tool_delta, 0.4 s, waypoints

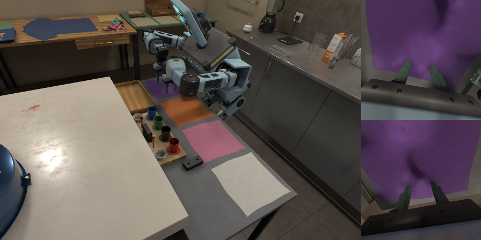R -83 785 1381, 0 100 1, -88 1 -48, 50. L -9 785 1231, 1 100 0, 88 0 48, 50. Base. Camera 1604, 5 65 76, 100 -7 0

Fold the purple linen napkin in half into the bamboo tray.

R501500505500500500500 L500500505
